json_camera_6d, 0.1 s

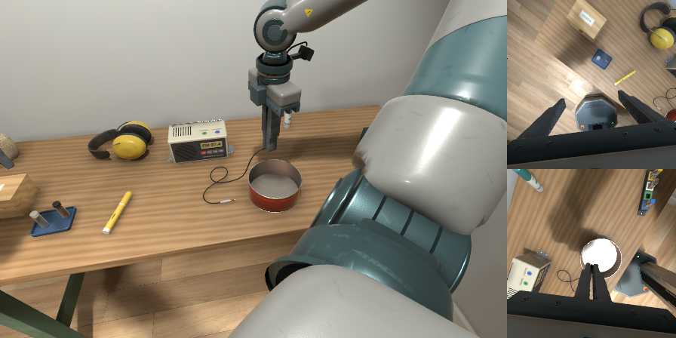R 39 -61 615, 0 71 70, 48 62 -62, 6. L -441 26 368, 0 71 70, 56 -58 59, 128. Camera 536, 0 -71 -70
{"right": {"position": [0.039, -0.061, 0.615], "rotation": [0.877, -0.337, 0.342, 0.480, 0.617, -0.623], "gripper": 0.006}, "left": {"position": [-0.441, 0.026, 0.368], "rotation": [-0.827, -0.393, 0.402, 0.562, -0.578, 0.591], "gripper": 0.128}}

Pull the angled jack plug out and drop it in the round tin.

{"right": {"position": [0.067, -0.046, 0.604], "rotation": [0.953, -0.214, 0.216, 0.304, 0.662, -0.685], "gripper": 0.000}, "left": {"position": [-0.441, 0.025, 0.368], "rotation": [-0.827, -0.395, 0.401, 0.563, -0.579, 0.590], "gripper": 0.128}}
